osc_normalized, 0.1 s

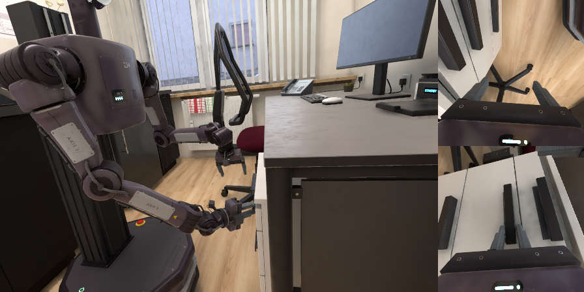R 516 105 131, 76 64 -10, 13 0 99, 24. L 421 258 215, 8 38 -92, -100 0 -9, 96. Camera 584 -628 609, -23 93 -28, 97 21 -10

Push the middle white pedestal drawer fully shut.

[0.001, 0.000, 0.000, 0.000, 0.000, 0.000, 0.16, 0.001, 0.000, 0.000, 0.000, 0.000, 0.000, -0.75]
